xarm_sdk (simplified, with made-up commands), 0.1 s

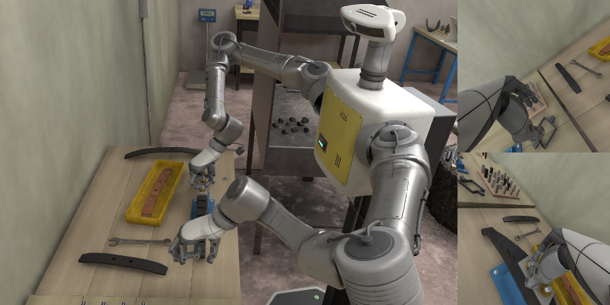R 469 -205 148, -2 0 -100, 96 29 -2, 2, tips 18 38 122, 19 65 123, 7 47 74, -11 44 66. L 541 194 234, 0 0 -100, -98 18 0, 50, tips 13 -17 134, 26 -84 135, 7 -84 135, -11 -44 72. Base. Camera 624 849 939, -19 -83 -52, -98 19 5
right.set_servo_cartesian([468.7, -204.9, 148.0, -178.9, -0.1, 107.1])
right.set_gripper_position(15)
right.move_thumb(17.6, 37.8, 121.6)
right.move_index(18.6, 65.2, 123.0)
right.move_middle(7.3, 46.6, 74.0)
right.move_ring(-10.6, 43.8, 66.5)
left.set_servo_cartesian([541.1, 193.8, 234.1, -180.0, 0.1, -100.3])
left.set_gripper_position(414)
left.move_thumb(13.1, -17.3, 133.7)
left.move_index(26.0, -83.8, 135.4)
left.move_middle(7.4, -84.1, 135.4)
left.move_ring(-10.8, -43.8, 71.6)
base.move(0.0, 0.0, 0.0)

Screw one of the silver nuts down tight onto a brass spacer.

right.set_servo_cartesian([468.8, -203.0, 147.9, -179.8, 0.0, 76.1])
right.set_gripper_position(0)
right.move_thumb(18.1, 46.5, 118.3)
right.move_index(20.5, 54.5, 118.4)
right.move_middle(7.3, 46.6, 71.0)
right.move_ring(-10.6, 44.3, 63.5)
left.set_servo_cartesian([541.5, 194.9, 233.4, -180.0, 0.0, -100.3])
left.move_thumb(12.5, -16.6, 133.8)
left.move_index(26.2, -84.4, 135.4)
left.move_middle(7.2, -84.8, 135.4)
left.move_ring(-10.8, -43.8, 71.5)
base.move(-0.1, 0.1, -0.1)
